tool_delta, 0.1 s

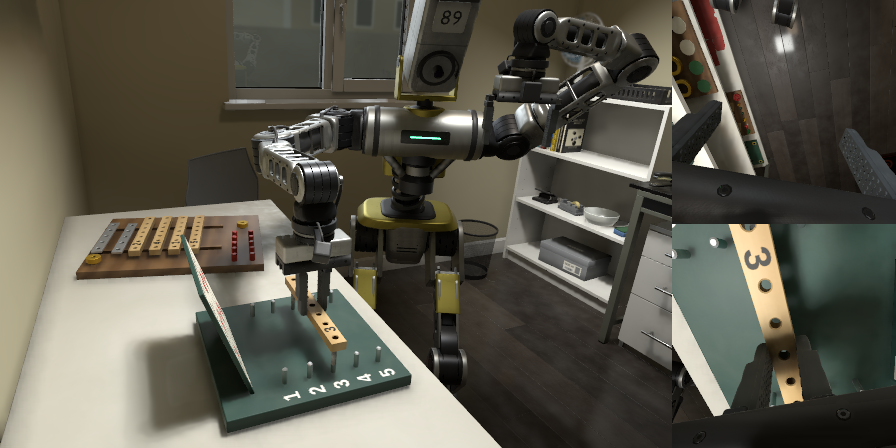R -23 403 696, 0 100 1, -92 0 -39, 23. L 369 165 967, 0 100 0, 100 0 -4, 110. Base. Camera 486, 1 35 94, 100 -4 0

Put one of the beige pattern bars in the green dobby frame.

R499501517500501500478 B500500500
